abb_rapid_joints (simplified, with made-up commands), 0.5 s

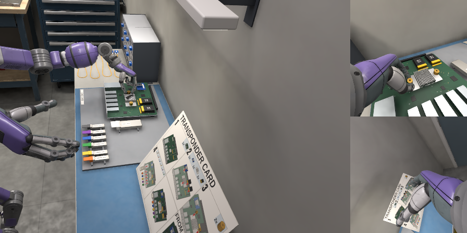R joints 39 75 41 139 -114 95 -42, 421 -356 414, 86 43 -27, 35 -89 -30, 96, tips 15 -12 123, 21 106 124, 4 106 125, -13 107 122. L joints 76 37 -25 58 71 -66 0, 661 297 52, -3 -45 -89, -100 6 0, 7, tips 16 -32 124, 16 -63 125, 7 -44 64, -10 -42 56. Torso joints 438. Base. Camera 487 -845 815, 28 74 -61, 96 -27 11
T_ROB_R: MoveAbsJ [38.5,74.9,40.9,138.8,-114.4,95.1,-42.3], v10, fine, tool0;
T_ROB_R: g_MoveTo 96.0;
T_ROB_R: Set_thumb [14.9,-12.0,123.1];
T_ROB_R: Set_index [21.1,105.7,124.2];
T_ROB_R: Set_middle [3.9,106.3,125.3];
T_ROB_R: Set_ring [-12.5,106.7,121.6];
T_ROB_L: MoveAbsJ [76.3,37.4,-24.7,58.0,70.6,-66.1,0.1], v10, fine, tool0;
T_ROB_L: g_MoveTo 6.7;
T_ROB_L: Set_thumb [15.6,-31.6,124.1];
T_ROB_L: Set_index [15.7,-62.6,124.9];
T_ROB_L: Set_middle [6.8,-44.1,63.6];
T_ROB_L: Set_ring [-9.9,-42.1,55.6];
Set_torso [438.4];
Set_base [0.0,0.0,0.0];

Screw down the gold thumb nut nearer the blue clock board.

T_ROB_L: MoveAbsJ [65.5,40.4,-25.2,82.5,40.2,-63.6,52.5], v200, fine, tool0;
T_ROB_L: g_MoveTo 9.9;
T_ROB_L: Set_thumb [15.6,-28.6,124.1];
T_ROB_L: Set_index [15.5,-65.1,124.9];
T_ROB_L: Set_middle [6.8,-43.0,70.0];
T_ROB_L: Set_ring [-9.9,-40.8,64.0];
Set_base [0.1,-0.1,0.0];
